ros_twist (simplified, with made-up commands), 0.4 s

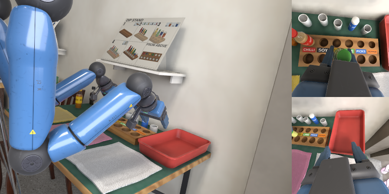R 484 -256 159, 74 20 -64, 26 -97 0, 70. L 585 75 117, 61 -8 -79, -13 -99 0, 42. Base. Camera -108 -700 384, 74 64 -19, 67 -73 15

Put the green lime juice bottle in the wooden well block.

right_twist: {linear: {x: 0.000, y: 0.000, z: 0.000}, angular: {x: 0.00, y: 0.00, z: 0.00}}
right_gripper: {position: 0.070}
left_twist: {linear: {x: 0.106, y: -0.106, z: -0.013}, angular: {x: 0.00, y: 0.00, z: 0.00}}
left_gripper: {position: 0.037}
cmd_vel: {linear: {x: 0.000, y: 0.000}, angular: {z: 0.000}}
